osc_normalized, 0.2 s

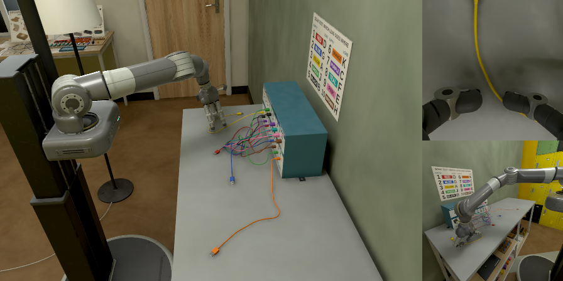R 549 523 21, 26 1 -97, 6 -100 1, 22, tips 0 -24 157, 30 123 158, 0 21 160, -30 127 155. Base. Camera 510 -1015 893, 0 83 -55, 100 -4 -5

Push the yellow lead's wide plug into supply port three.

[0.002, 0.000, 0.005, 0.000, 0.000, 0.000, 0.71, 0.000, 0.000, 0.000, 0.000, 0.000, 0.000, 0.000, 0.000, 0.000, 0.000, -0.010, 0.004, 0.000, 0.000, 0.000]
